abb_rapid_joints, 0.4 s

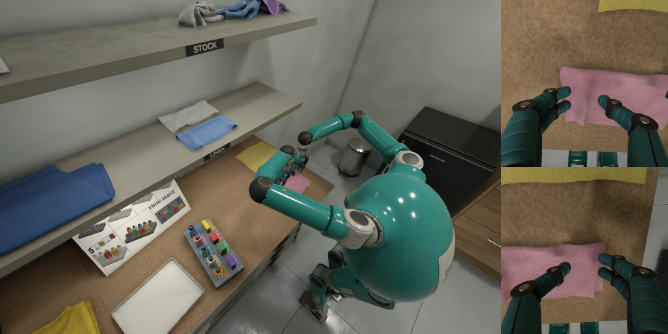R joints 116 49 -87 99 -83 79 -19, 498 -67 49, -1 -1 -100, 4 -100 1, 39, tips 0 -29 146, 12 28 147, -12 28 147. L joints 114 56 -85 106 -84 80 -13, 481 99 54, -1 1 -100, 4 -100 -1, 39, tips 0 29 146, 12 -28 147, -12 -28 147. Torso joints 393. Base. Camera 48 768 949, 50 -51 -70, -68 -73 5
T_ROB_R: MoveAbsJ [116.5,49.5,-87.4,98.7,-82.9,79.1,-18.8], vmax, fine, tool0;
T_ROB_R: g_MoveTo 39.5;
T_ROB_R: Set_thumb [0.0,-29.0,145.6];
T_ROB_R: Set_index [11.5,27.7,146.8];
T_ROB_R: Set_middle [-11.5,27.5,146.8];
T_ROB_L: MoveAbsJ [114.1,55.9,-84.6,105.8,-84.3,80.5,-13.5], vmax, fine, tool0;
T_ROB_L: g_MoveTo 39.2;
T_ROB_L: Set_thumb [0.0,28.7,145.6];
T_ROB_L: Set_index [11.5,-27.7,146.8];
T_ROB_L: Set_middle [-11.5,-27.5,146.8];
Set_torso [393.2];
Set_base [0.0,0.0,0.0];

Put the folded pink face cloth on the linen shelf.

T_ROB_R: MoveAbsJ [115.5,48.2,-88.0,96.8,-84.3,78.2,-19.1], vmax, fine, tool0;
T_ROB_R: g_MoveTo 40.5;
T_ROB_R: Set_thumb [0.0,-28.9,145.6];
T_ROB_R: Set_index [11.5,27.5,146.7];
T_ROB_R: Set_middle [-11.5,27.7,146.7];
T_ROB_L: MoveAbsJ [112.3,54.3,-85.2,101.2,-85.7,79.4,-16.9], vmax, fine, tool0;
T_ROB_L: g_MoveTo 40.2;
T_ROB_L: Set_thumb [0.0,29.0,145.6];
T_ROB_L: Set_index [11.5,-27.7,146.7];
T_ROB_L: Set_middle [-11.5,-27.3,146.7];
Set_base [-0.1,0.1,0.0];
